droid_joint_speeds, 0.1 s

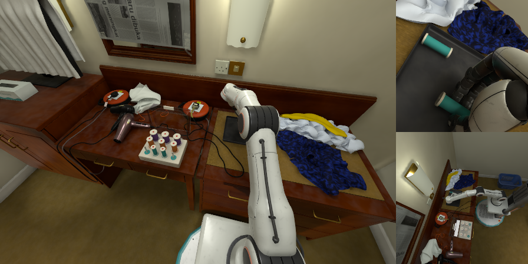R joints -13 56 60 -64 98 94, 738 23 25, -1 0 -100, -19 -98 0, 19, tips 22 44 176, 34 84 178, 9 84 178, -14 57 93, -30 56 85. Torso joints 434. Base. Head 13 48. Camera 19 174 747, 65 15 -74, 22 -98 0

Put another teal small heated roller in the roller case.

[0.00, 0.00, 0.00, 0.00, 0.00, 0.00, 0.98, 0.000, 0.000, 0.000, 0.000, 0.000, 0.000, 0.000, 0.000, 0.000, 0.000, 0.000, 0.000, 0.000, 0.000, 0.000, 0.000, 0.000, 0.000, 0.00, 0.00, 0.00]
